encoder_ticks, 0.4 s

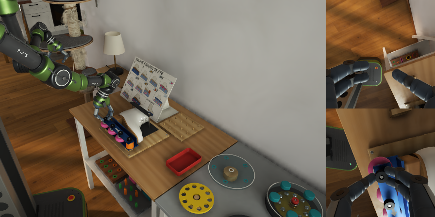R joints -40 33 37 14 -104 24, 441 113 103, 6 1 -100, 96 27 6, 14, tips 0 -16 144, 12 15 146, -12 15 146. L joints 82 2 106 41 -101 104, 204 601 249, 0 0 -100, 100 -7 0, 38, tips 0 28 129, 12 -27 131, -12 -27 130. Torso joints 837. Base. Camera 406 -1079 960, 25 79 -56, 96 -28 3
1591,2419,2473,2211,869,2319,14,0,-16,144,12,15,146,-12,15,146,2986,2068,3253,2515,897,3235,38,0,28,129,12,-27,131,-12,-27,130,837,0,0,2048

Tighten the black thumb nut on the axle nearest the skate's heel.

1639,2291,2685,2465,1082,2912,0,0,13,127,12,-9,135,-12,-8,135,2986,2067,3254,2515,897,3235,39,0,28,129,12,-27,131,-12,-27,130,837,0,0,2048
